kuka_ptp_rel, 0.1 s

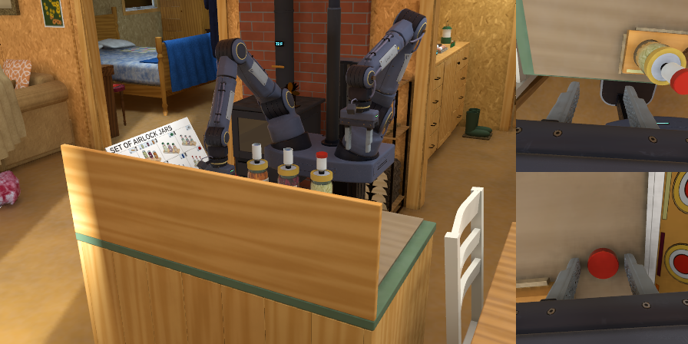R joints -8 45 -17 105 -16 30 10, 458 -220 24, 0 0 -100, 0 -100 0, 55. L joints 5 3 7 112 -22 67 11, 363 264 250, 0 0 -100, 0 -100 0, 55. Torso joints 590. Base. Camera 1903 857 783, -79 -50 -35, -52 85 -3

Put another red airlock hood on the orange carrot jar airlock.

R: GRIP(14.7)
